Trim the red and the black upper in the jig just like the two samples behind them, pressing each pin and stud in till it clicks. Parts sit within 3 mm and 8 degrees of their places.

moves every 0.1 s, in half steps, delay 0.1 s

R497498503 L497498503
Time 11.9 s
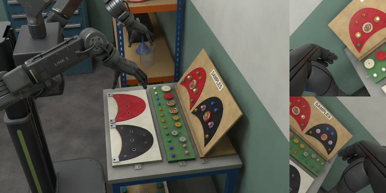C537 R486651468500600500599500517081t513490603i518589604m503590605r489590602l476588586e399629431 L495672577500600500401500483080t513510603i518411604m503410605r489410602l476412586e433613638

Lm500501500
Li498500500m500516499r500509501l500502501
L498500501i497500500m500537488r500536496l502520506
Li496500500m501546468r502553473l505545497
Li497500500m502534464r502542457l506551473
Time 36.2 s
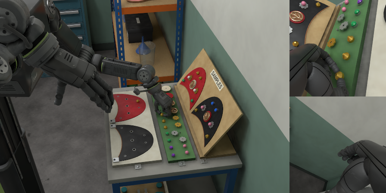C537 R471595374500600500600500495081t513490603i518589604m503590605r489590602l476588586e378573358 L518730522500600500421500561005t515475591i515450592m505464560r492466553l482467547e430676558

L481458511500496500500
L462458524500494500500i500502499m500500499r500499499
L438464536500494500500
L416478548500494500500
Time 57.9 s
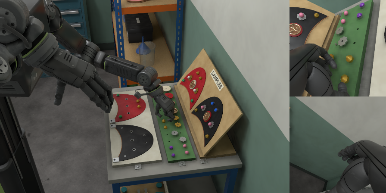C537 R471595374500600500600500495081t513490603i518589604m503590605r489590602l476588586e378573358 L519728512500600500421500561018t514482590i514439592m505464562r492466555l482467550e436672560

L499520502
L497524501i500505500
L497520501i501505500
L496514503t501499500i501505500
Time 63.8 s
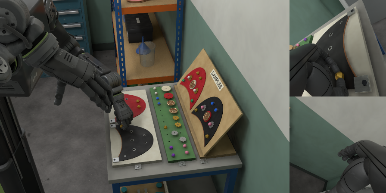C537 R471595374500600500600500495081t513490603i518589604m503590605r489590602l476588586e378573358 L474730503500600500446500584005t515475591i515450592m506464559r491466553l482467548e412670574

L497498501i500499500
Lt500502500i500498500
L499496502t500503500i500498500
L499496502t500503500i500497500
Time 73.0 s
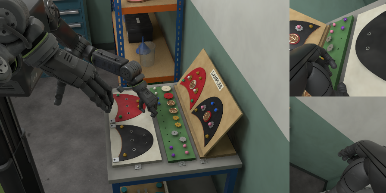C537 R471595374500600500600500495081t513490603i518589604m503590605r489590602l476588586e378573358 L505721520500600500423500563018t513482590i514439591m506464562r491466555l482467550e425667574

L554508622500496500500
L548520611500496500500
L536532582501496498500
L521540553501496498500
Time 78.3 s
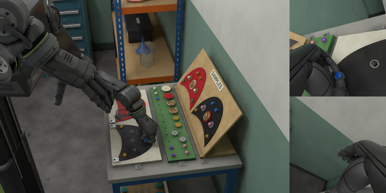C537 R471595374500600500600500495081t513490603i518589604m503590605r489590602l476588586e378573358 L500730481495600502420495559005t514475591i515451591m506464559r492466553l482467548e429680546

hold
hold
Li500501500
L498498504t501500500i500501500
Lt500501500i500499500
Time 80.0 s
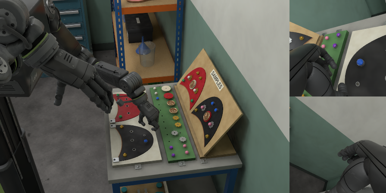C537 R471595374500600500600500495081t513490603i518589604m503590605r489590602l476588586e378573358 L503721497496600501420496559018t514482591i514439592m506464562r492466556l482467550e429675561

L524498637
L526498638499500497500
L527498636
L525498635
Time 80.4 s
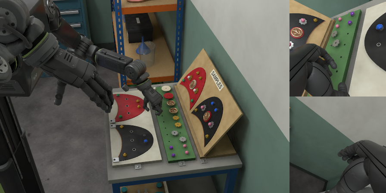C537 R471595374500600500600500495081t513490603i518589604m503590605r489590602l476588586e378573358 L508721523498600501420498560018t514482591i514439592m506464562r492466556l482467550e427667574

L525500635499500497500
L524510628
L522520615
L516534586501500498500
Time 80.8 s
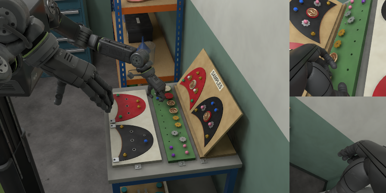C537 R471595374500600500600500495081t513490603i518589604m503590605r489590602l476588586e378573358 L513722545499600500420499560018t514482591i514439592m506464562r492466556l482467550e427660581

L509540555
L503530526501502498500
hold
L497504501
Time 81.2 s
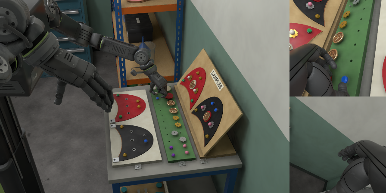C537 R471595374500600500600500495081t513490603i518589604m503590605r489590602l476588586e378573358 L514727552500600500421500561018t514482591i514439592m506464562r492466556l482467550e428661581

hold
hold
hold
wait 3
L498498499
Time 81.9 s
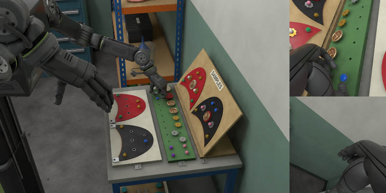C537 R471595374500600500600500495081t513490603i518589604m503590605r489590602l476588586e378573358 L514728552500600500421500561018t514482591i514439592m506464562r492466556l482467550e428661581

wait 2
L498510499t500495500i500505500
L498520499
L498524499i500505500
L499520502i501505500
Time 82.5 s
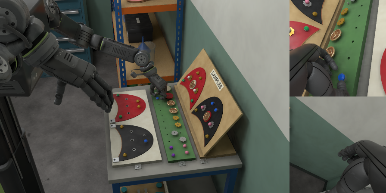C537 R471595374500600500600500495081t513490603i518589604m503590605r489590602l476588586e378573358 L514731552500600500421500561011t514478591i514444592m506464562r492466556l482467550e428662579

L499514502t501499500i501505500
Lt501498500i501505500
Lt500497500i500505500
Lt500496499i500505500
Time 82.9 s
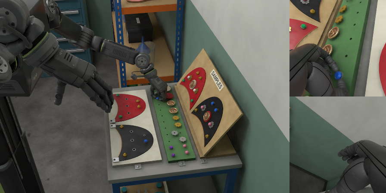C537 R471595374500600500600500495081t513490603i518589604m503590605r489590602l476588586e378573358 L514732552500600500421500561006t515476591i515450591m506464562r492466556l482467550e429662578

Lt500501500i500501500
Lt500500499m499500499r500500499l500500499
Lm500500498r500500498
Lt500498500i500501500l501499498
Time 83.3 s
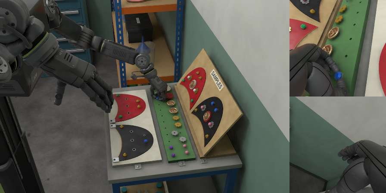C537 R471595374500600500600500495081t513490603i518589604m503590605r489590602l476588586e378573358 L514732552500600500421500561006t515476590i515451591m505464561r492466554l482467549e429662578

L497494501t500498500m500500498r500499498
L497486501
L497476501
L496468498t500498499i500503499
L495458491
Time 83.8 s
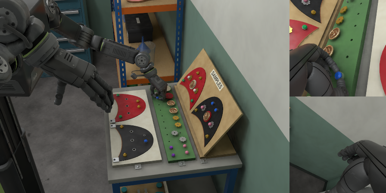C537 R471595374500600500600500495081t513490603i518589604m503590605r489590602l476588586e378573358 L514729552500600500421500561005t515475591i515451592m505464559r492465553l483466548e428661580

L492452476
L483456443
L475466410
L468480384
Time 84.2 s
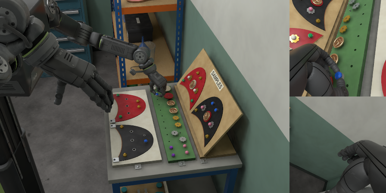C537 R471595374500600500600500495081t513490603i518589604m503590605r489590602l476588586e378573358 L512722546500600501421500561005t515475591i515451592m505464559r492465553l483466548e426660582

L465490371
L463494366
L462498363498500499500e493554437
L462498363e495556428
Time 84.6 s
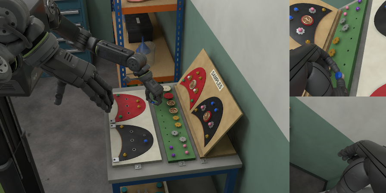C537 R471595374500600500600500495081t513490603i518589604m503590605r489590602l476588586e378573358 L507721524500600501421499561005t515475591i515451592m505464559r492465553l483466548e425667574

L464500364
L465508371
L468520384
L475532414
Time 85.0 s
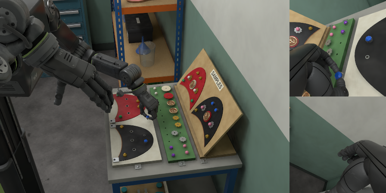C537 R471595374500600500600500495081t513490603i518589604m503590605r489590602l476588586e378573358 L501722501500600500421500561005t515475591i515451592m505464559r492465553l483466548e425676561

L484540446
L490532475
hold
hold
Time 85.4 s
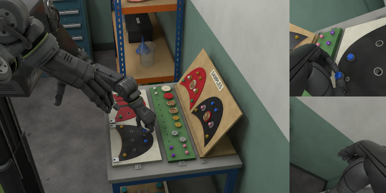C537 R471595374500600500600500495081t513490603i518589604m503590605r489590602l476588586e378573358 L498727491500600500421500561005t515475591i515451592m505464559r492465553l483466548e424679555

hold
hold
hold
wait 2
L500498504
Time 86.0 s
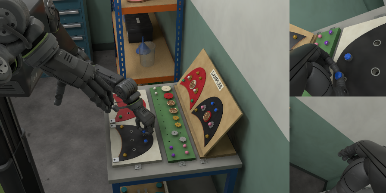C537 R471595374500600500600500495081t513490603i518589604m503590605r489590602l476588586e378573358 L498728491500600500421500561005t515475591i515451592m505464559r492465553l483466548e424679555

hold
hold
hold
L497502501500506500500
L497504501500510500500
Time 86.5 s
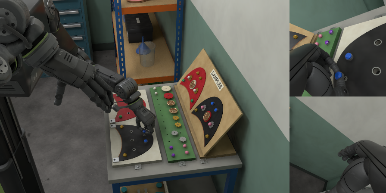C537 R471595374500600500600500495081t513490603i518589604m503590605r489590602l476588586e378573358 L498728491500600500421500562005t515475591i515451592m505464559r492465553l483466548e424678555

L499506502500510500500
L499508502
L499508502
L497510501
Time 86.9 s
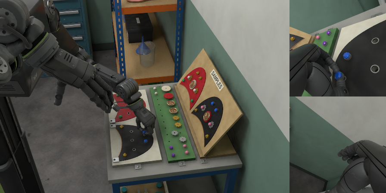C537 R471595374500600500600500495081t513490603i518589604m503590605r489590602l476588586e378573358 L498729492500600500424500565005t515475591i515451592m505464559r492465553l483466548e425678556

L497506501
hold
hold
hold
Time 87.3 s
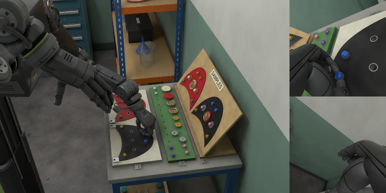C537 R471595374500600500600500495081t513490603i518589604m503590605r489590602l476588586e378573358 L498730491500600500424500565005t515475591i515451592m505464559r492465553l483466548e425678556

Lt500499500i500501499
L499498502t499500500i500501500
L499496502t500501500i500499500
Lt500502500i500498500
Lt500503500i500497500
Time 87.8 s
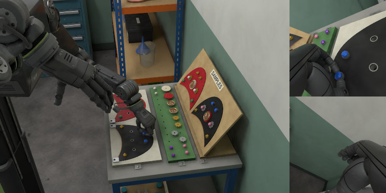C537 R471595374500600500600500495081t513490603i518589604m503590605r489590602l476588586e378573358 L498730491500600500424500565007t514476591i515450592m505464559r492465553l483466548e425678556

L497496501t500503500i500497500
L497488501t499508501i498490500m500500501r500500501l500500501
L498478504t499511501i498487500m500500502
L505466507500492500500t499507500m500500503r500500502l500500501
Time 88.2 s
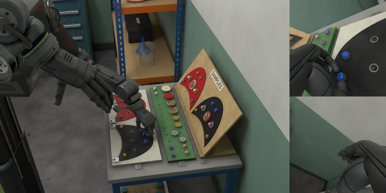C537 R471595374500600500600500495081t513490603i518589604m503590605r489590602l476588586e378573358 L498728491500600500424500565020t514485592i514440592m505464560r492466554l482466548e425678556

L515460514500484500500t500502499l500500501
L537460529500478500500i500499499
L558466546500476500500r500501501l500501501
L577478560500474500500
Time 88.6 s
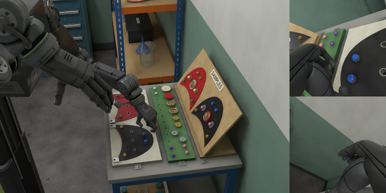C537 R471595374500600500600500495081t513490603i518589604m503590605r489590602l476588586e378573358 L504722495500600500417500556024t514487591i513435591m505464562r492466555l482467549e427677556

L588490570500474500500
L595496573501474498500
L597498574501474498500
L589508568501474498500
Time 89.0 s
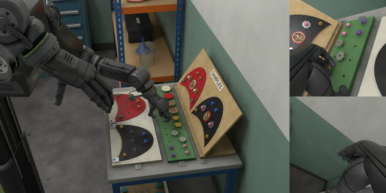C537 R471595374500600500600500495081t513490603i518589604m503590605r489590602l476588586e378573358 L518721506499600500411500545024t514487591i513435591m505464562r492466556l482467550e435675556

L578518563501474498500
L556530545501476498500
L532534529501476498500
L514528513
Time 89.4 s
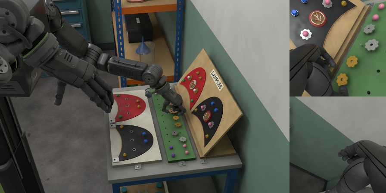C537 R471595374500600500600500495081t513490603i518589604m503590605r489590602l476588586e378573358 L531724515500600500405500531024t514487591i513435591m505464562r492466556l482467550e441673552

hold
hold
hold
hold
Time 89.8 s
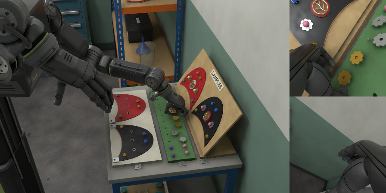C537 R471595374500600500600500495081t513490603i518589604m503590605r489590602l476588586e378573358 L532727516500600500403500526024t514487591i513435591m505464562r492466556l482467550e441674551

L499510502t500495499i500505500
L499520502
L499524502t500496500i500505500
L497522501i500505500
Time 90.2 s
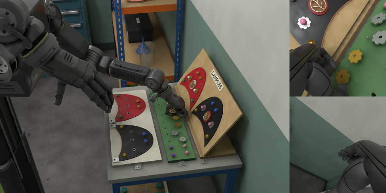C537 R471595374500600500600500495081t513490603i518589604m503590605r489590602l476588586e378573358 L532730516500600500403500526017t514482590i514441591m505464562r492466556l482467550e441674550

L497514501500498500500t500499500i500505500
Lt501497500i501505500
Lt501496500i501505500
Li500499500
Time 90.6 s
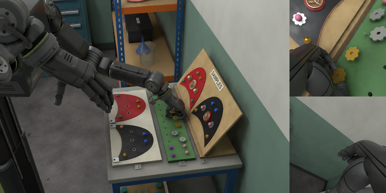C537 R471595374500600500600500495081t513490603i518589604m503590605r489590602l476588586e378573358 L532732516500600500403500525013t514480591i515445592m505464562r492466556l482467550e441674549

Lt500499499i500502499r500500499
Lt500497499i501504498m500500498r500500497l500500498
L499500502t500498499i501505498m500500497l501500498
Lt500496499i501506498r500500497l501500498
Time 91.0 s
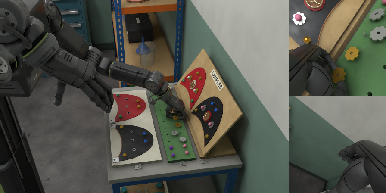C537 R471595374500600500600500495081t513490603i518589604m503590605r489590602l476588586e378573358 L532732516500600500403500525012t514479590i515445591m505464560r492466553l482467548e441674549

L499492502m500500497l501499498
L497484501r500500498l500500498
L497474501m500500497r500500498l500500498
L496468503500502500500
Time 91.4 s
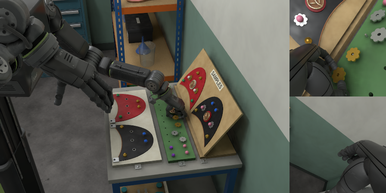C537 R471595374500600500600500495081t513490603i518589604m503590605r489590602l476588586e378573358 L532730516500600500403500525011t514479591i515445591m505464557r492467551l482467546e441674550

L491460509500512500500
L481456515498522499500m500499498r500499499l500499499
L456460532498530499500
L431470546500532500500
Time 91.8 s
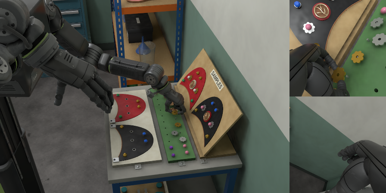C537 R471595374500600500600500495081t513490603i518589604m503590605r489590602l476588586e378573358 L529723518500600500406500535012t514478591i515445592m505463555r492466550l482466545e439672556

L407482562500534500500r500499499l500499499
L397490570500534500500
L392496574499534502500
L391500573499534502500
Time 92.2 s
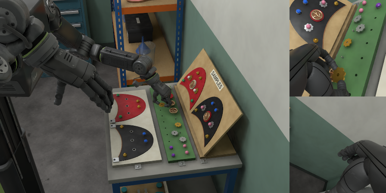C537 R471595374500600500600500495081t513490603i518589604m503590605r489590602l476588586e378573358 L513720529501600500415501553012t514478591i515445592m505463554r492465549l482465544e426668573

L391500573499534502500
L391500573499532502500
L391502573499532502500
L393508572499532502500
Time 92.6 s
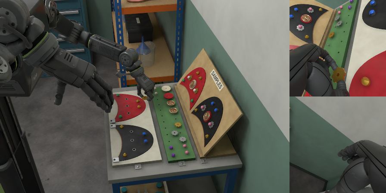C537 R471595374500600500600500495081t513490603i518589604m503590605r489590602l476588586e378573358 L494721542500600500427500568012t514478591i515445592m505463554r492465549l482465544e414656589

L402520568500534500500
L415534561500534500500
L439544543500532500500
L463546526499530502500
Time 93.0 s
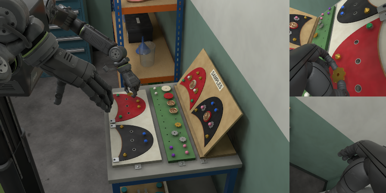C537 R471595374500600500600500495081t513490603i518589604m503590605r489590602l476588586e378573358 L480725552501600500442501581012t514478591i515445592m505463554r492465549l482465544e408645596

L481532511499522502500
L492516503
hold
hold
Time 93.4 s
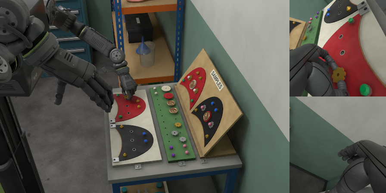C537 R471595374500600500600500495081t513490603i518589604m503590605r489590602l476588586e378573358 L477730553500600499450500587012t514478591i515445592m505463554r492465549l482465544e408647595

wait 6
L498502499
L498504499500498500500
L498506499
L500506500
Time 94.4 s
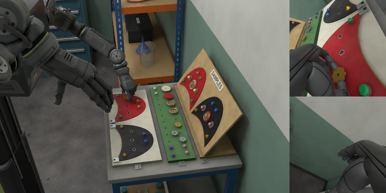C537 R471595374500600500600500495081t513490603i518589604m503590605r489590602l476588586e378573358 L477730553500600499449500586012t514478591i515445592m505463554r492465549l482465544e408648594

hold
hold
hold
Lt500498499i501504499
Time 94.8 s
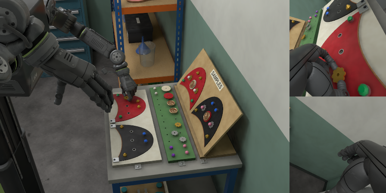C537 R471595374500600500600500495081t513490603i518589604m503590605r489590602l476588586e378573358 L478731553500600500449500586012t514478591i515445592m505463554r492465549l482465544e408649594

L498498499t500499500i500501500
Lt500501500i500499500
L497498501t500502500
L497496501t500502499i500499499
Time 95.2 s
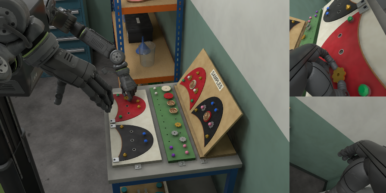C537 R471595374500600500600500495081t513490603i518589604m503590605r489590602l476588586e378573358 L478731553500600499449500586013t514479591i515443592m505463554r492465549l482465544e408648594

Lt500503500i500498500
L498488499t499505500i499494500m500500501r500500501l500500501
L500478500500498500500t499506500i499492500m500501504r500501504l500501503
L507464495500490500500t499504500m500500505
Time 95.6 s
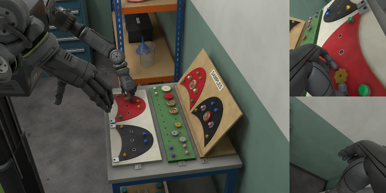C537 R471595374500600500600500495081t513490603i518589604m503590605r489590602l476588586e378573358 L477730553500600500449500586020t514484591i514439592m505463555r492465549l482465544e408647595

L517454484500480500500m500500505l501501504
L541454462500472500500m500500504r500500503l501501502
L565462440500468500500r500500502l500501502
L587476422500468500500
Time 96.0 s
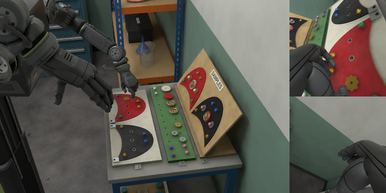C537 R471595375500600500600500495081t513490603i518589604m503590605r489590602l476588586e378573358 L482723549500600500439500579025t513487591i514435592m505463561r492466554l482467548e411646595

L599488415501466498500r500500501l500500501
L604494411501466498500
L605496409501466498500
L605496409498468499500
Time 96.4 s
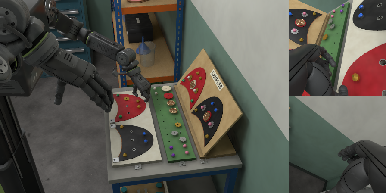C537 R471595374500600500600500495081t513490603i518589604m503590605r489590602l476588586e378573358 L501721533499600500423499564025t513487591i514435592m505464562r492466555l482467550e420661583

L605498409499468497500
L603498408501468498500
L602500410501466498500
L597506412501468498500
